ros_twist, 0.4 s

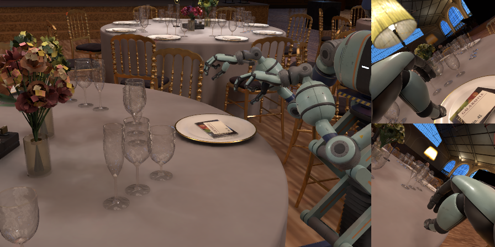R 421 -602 906, 52 -22 -82, 76 -31 57, 21, tips 15 28 125, 23 64 125, 6 65 126, -10 40 66. L 456 -209 925, 54 -28 -79, -72 34 -61, 63, tips 15 -8 124, 23 -86 126, 6 -86 125, -10 -40 66. Camera 1178 1093 1344, -33 -88 -34, -94 35 2

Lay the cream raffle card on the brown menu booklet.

right_twist: {linear: {x: 0.000, y: 0.000, z: 0.000}, angular: {x: 0.00, y: 0.00, z: 0.00}}
right_gripper: {position: 0.021}
right_thumb: {thumb_x: 0.000, thumb_y: 0.000, thumb_z: 0.000}
right_index: {index_x: 0.000, index_y: 0.000, index_z: 0.000}
right_middle: {middle_x: 0.000, middle_y: 0.000, middle_z: 0.000}
right_ring: {ring_x: 0.000, ring_y: 0.000, ring_z: 0.000}
left_twist: {linear: {x: 0.000, y: 0.006, z: 0.009}, angular: {x: 0.01, y: 0.03, z: 0.01}}
left_gripper: {position: 0.096}
left_thumb: {thumb_x: 0.000, thumb_y: 0.034, thumb_z: -0.001}
left_index: {index_x: 0.000, index_y: -0.034, index_z: -0.001}
left_middle: {middle_x: 0.000, middle_y: -0.035, middle_z: 0.000}
left_ring: {ring_x: 0.000, ring_y: 0.000, ring_z: 0.000}
